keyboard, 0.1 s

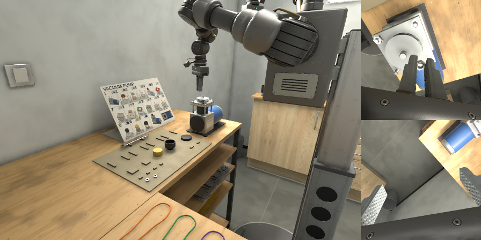R 377 -88 1179, -1 100 0, -91 -1 -41, 110. L 102 205 1069, 0 100 -1, -34 1 94, 12. Base. Camera 444, 0 34 94, 100 0 0

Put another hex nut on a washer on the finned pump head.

L> d1 f10 w3 x4
